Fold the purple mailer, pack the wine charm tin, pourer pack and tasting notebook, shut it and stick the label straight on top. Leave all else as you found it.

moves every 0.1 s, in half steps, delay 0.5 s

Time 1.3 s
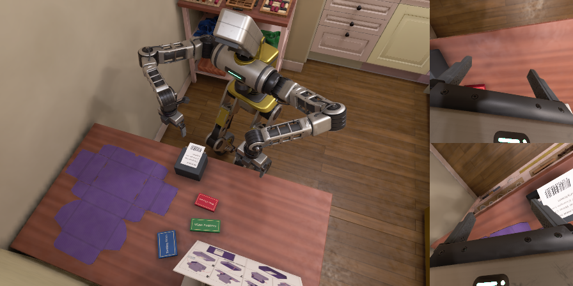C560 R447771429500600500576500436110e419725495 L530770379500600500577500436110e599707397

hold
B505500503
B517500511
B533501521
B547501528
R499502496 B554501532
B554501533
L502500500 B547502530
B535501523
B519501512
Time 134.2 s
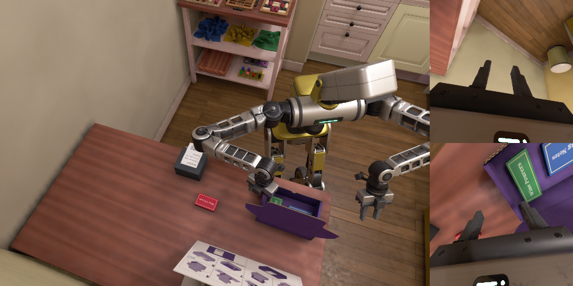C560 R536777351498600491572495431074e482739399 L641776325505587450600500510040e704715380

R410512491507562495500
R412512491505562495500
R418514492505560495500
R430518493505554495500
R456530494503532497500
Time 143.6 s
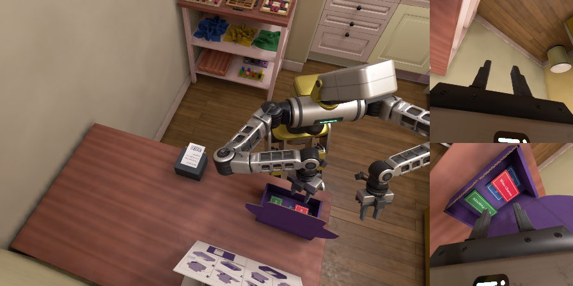C560 R575764343503596474573480434046e505731366 L641776326505587450600500510040e704715380

R498500500500500500497 L498500500 B481501434
B480501429
R498500502500500500497 B480501428
B480501431
R502500500500500500497 B482501437
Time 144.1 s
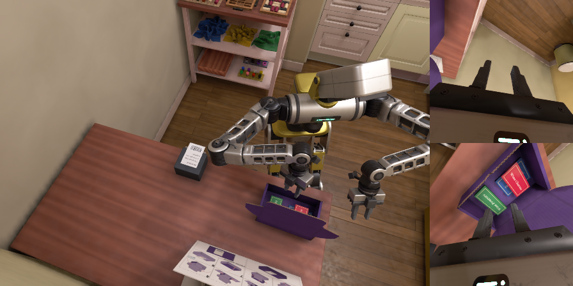C560 R566764350501597474566480428037e498731379 L630776326500587450600500501040e698715375

B485501446
B488501458
B492501473
R502500498 L502500500 B497500488
R503500497 L502500498
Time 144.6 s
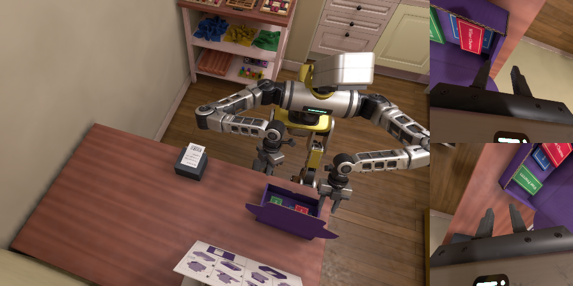C560 R543764374494597475546480413031e485731420 L599776335488587452597500475040e677715364

hold
hold
hold
hold
R487496464505514485500 L514492485514480511497
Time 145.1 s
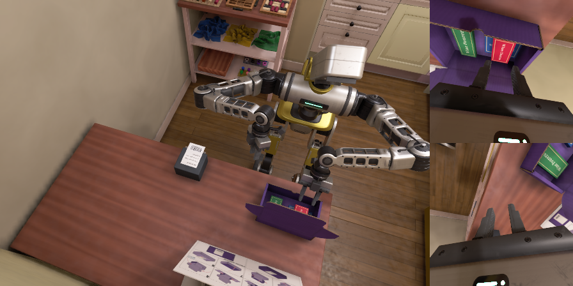C560 R535764389491596475533480408028e483731442 L584775343481587454593500462040e665715361

R473492428511528470500 L529482470528462521500
R468492411514534462500 L535480461536454524500
R468492411514534462500 L533482462535454526497
R468490413514534462500 L532480464535454526500
R468490411512534462500 L534480465536454524497
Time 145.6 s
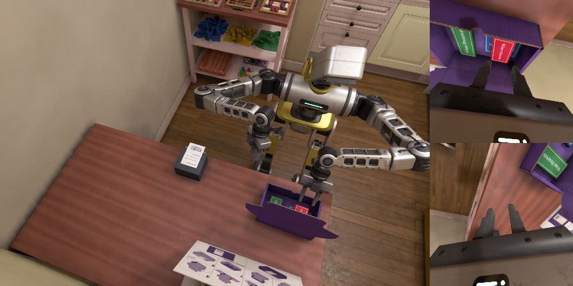C560 R535764388491597476534480408028e483731441 L585775342481587454593500462040e666715361

R467490409512536462500 L534480465536454522500
R466490411512534462500 L532480464535452518497
R471492416511528468500 L533480462538452512500
R476494423509522477500 L532480464539454511500
R482496435505512489500 L532482466539454511500
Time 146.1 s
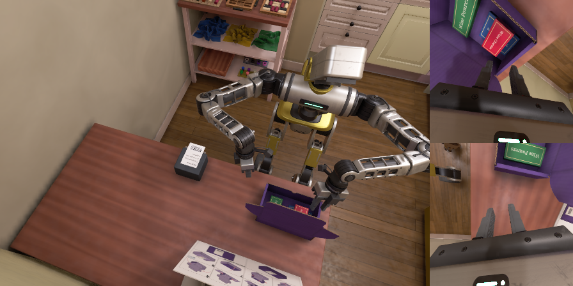C560 R527762367517598487500487401028e487734433 L593770333476593473596526505034e677719362

R486498450 L532480466539452511500e496498499
R494498472 L530482468541452509500
R498498489 L526484467540454507500
L520488457538460504500
L514488448536466502500
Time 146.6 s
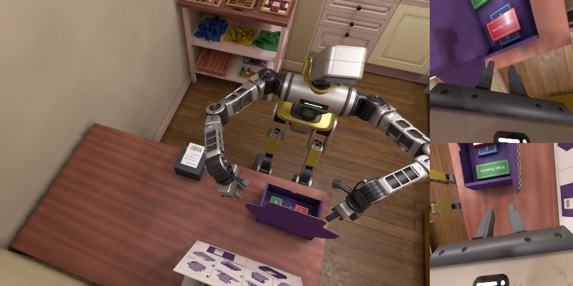C560 R518759344543590490471504404028e499733418 L602765323469595494578529556028e681722362

L502492445525478499500
L487496448
L485500468
L495502487498500500500
hold
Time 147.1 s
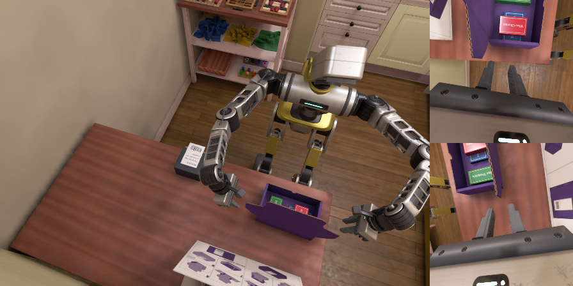C560 R517759337544589490469504405028e507729411 L609760313460591513544506589028e676723361

hold
R517512496500502500500 L481512504500504500500
R537524490 L461522510500506500500
R542528487 L456528513
R536524487498500500472 L464524513498502500472
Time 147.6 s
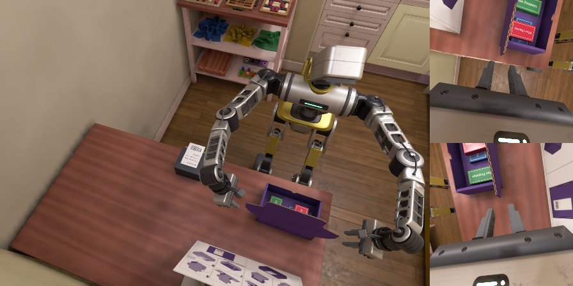C560 R516759337544589489469504405028e507729411 L608759303459589520536496593028e659723358

R522514493 L480512508
hold
L500500502
L500500502500498500500
R503500505498510500500 L501500506500490502500
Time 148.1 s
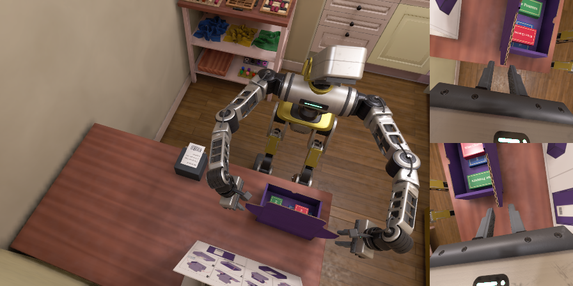C560 R522763335544589489468504405028e507732410 L602763305459589521538496592028e656725357

R506500511496522501500 L501500513495480503500
R508502518493534503500 L502502521493466505500
R511502523491542502500 L501502525491456504500
R512502521490548500500 L496502526492452507500e577484523
R513504517492550498500 L491502525494452507500
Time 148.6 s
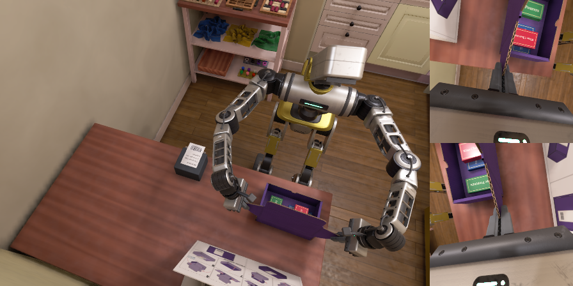C560 R525765334544589488468503405002e507734410 L599765306459589519538497593002e657726357

R512504513492550498500 L487504524496452507500
R510504508492552498500 L483504523496452507500
R511504506492552498500 L481504522496452507500
R511504506492552498500e491490514 L481504522496454507500
R513504505492552498500 L479506522496454507500
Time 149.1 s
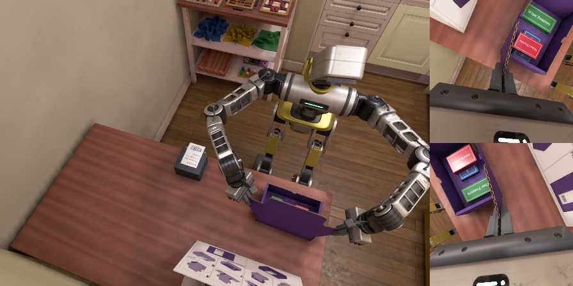C560 R527765339534589469439496421002e493738423 L600765311454589499506505600002e678723361

R514506501491552496500 L477506520496454509500
R515506499491550496500 L476506517496454509500e481472502
R515506499491550496500 L476506517496454509500
R515508497487550495500 L474506517495454511500
R513510497482550496500 L474510515491456514500
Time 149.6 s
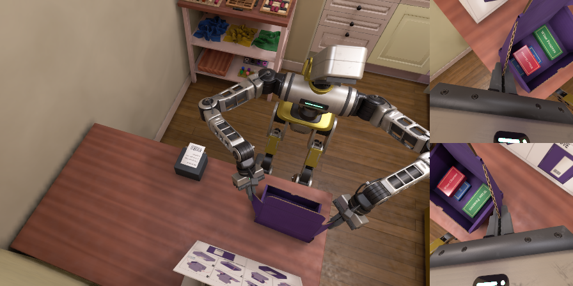C560 R531766343517585451410493457002e488738431 L598766316455585473460508591002e686719365

R513512495480548496500 L472512514488456516500
R514514493479546495500 L473514512488458518500
R511516494474542496500 L475518513484462519500
R507520495469536499500 L477522509479468520500
R497528497464522506500e508526493 L482528506469482518500e456522484
